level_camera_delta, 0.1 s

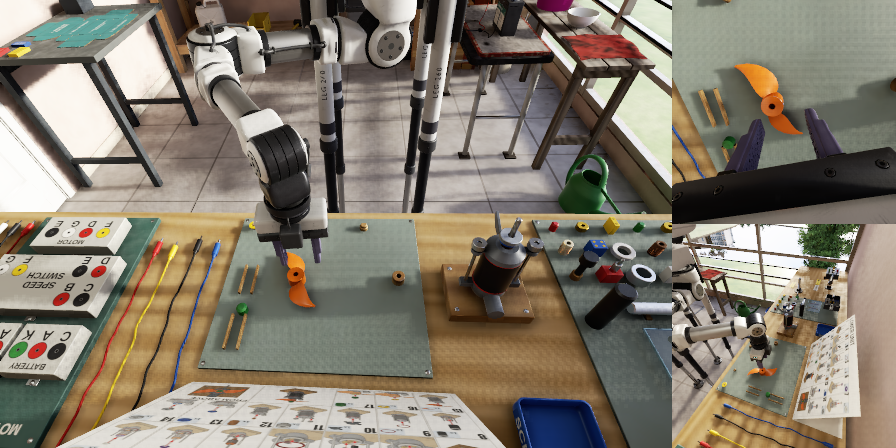R -93 500 378, 0 100 -1, 100 0 5, 49. Base. Camera 582, -4 74 67, 100 6 0

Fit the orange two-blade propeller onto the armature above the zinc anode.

R484517502500500500500 B500500500
